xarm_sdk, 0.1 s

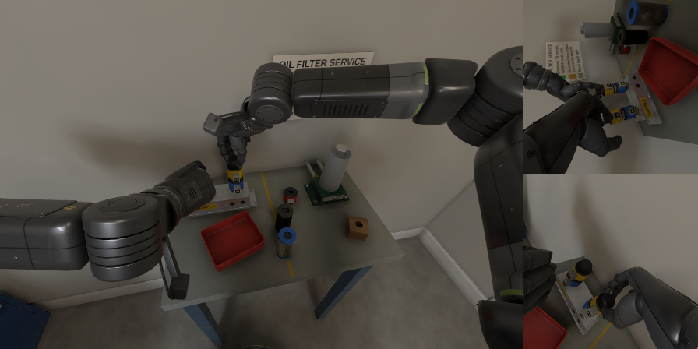R 537 -47 964, -1 0 -100, 89 46 -1, 21, tips 15 30 124, 24 66 125, 7 65 125, -10 40 64, -21 39 58. L 454 66 960, 69 36 -62, -45 89 2, 19, tips 15 -23 125, 15 -70 126, 6 -44 74, -10 -40 66, -22 -39 59. Base. Head -12 38. Camera 135 -19 1307, 69 -17 -70, -21 -98 3
right.set_servo_cartesian([536.6, -46.9, 963.9, -179.5, -0.4, 117.6])
right.set_gripper_position(184)
right.move_thumb(14.5, 29.8, 123.8)
right.move_index(23.8, 65.9, 125.2)
right.move_middle(6.5, 65.2, 124.9)
right.move_ring(-10.1, 39.9, 63.6)
right.move_little(-21.5, 39.1, 57.8)
left.set_servo_cartesian([454.2, 66.3, 960.0, 178.1, 51.4, -154.9])
left.set_gripper_position(169)
left.move_thumb(14.7, -23.0, 124.6)
left.move_index(15.1, -70.4, 125.5)
left.move_middle(6.4, -43.8, 74.0)
left.move_ring(-10.1, -40.3, 66.2)
left.move_little(-21.6, -39.4, 59.5)
base.move(0.0, 0.0, 0.0)
head.move(-12.4, 38.0)

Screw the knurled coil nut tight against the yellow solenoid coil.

right.set_servo_cartesian([537.8, -46.1, 964.7, -179.2, 0.0, 90.6])
right.set_gripper_position(55)
right.move_thumb(16.5, 39.8, 120.8)
right.move_index(22.7, 59.0, 123.5)
right.move_middle(6.5, 59.3, 123.1)
right.move_ring(-10.1, 39.9, 60.6)
right.move_little(-20.6, 40.1, 55.5)
left.set_servo_cartesian([449.0, 35.6, 951.7, 178.8, 54.7, -162.4])
left.set_gripper_position(166)
left.move_thumb(14.4, -23.7, 124.1)
left.move_index(14.6, -70.7, 125.0)
left.move_middle(6.4, -43.9, 74.1)
left.move_ring(-10.1, -40.1, 66.7)
left.move_little(-21.1, -39.6, 59.5)
base.move(-0.2, -0.1, 0.0)
